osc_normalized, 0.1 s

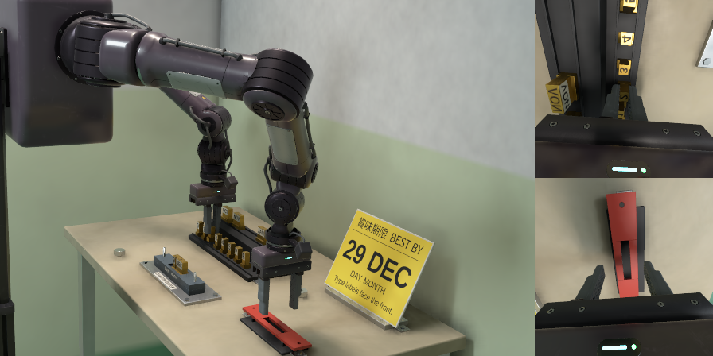R 408 -276 913, 0 0 -100, -100 1 0, 58. L 510 227 906, 0 -1 -100, -100 1 0, 12. Base. Camera -331 -1431 1513, 50 83 -24, 86 -51 5

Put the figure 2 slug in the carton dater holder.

[0.000, 0.000, 0.000, 0.000, 0.000, 0.000, -0.06, -0.098, -0.081, 0.039, 0.000, 0.000, 0.000, 1.00, 0.000, 0.000, 0.000]
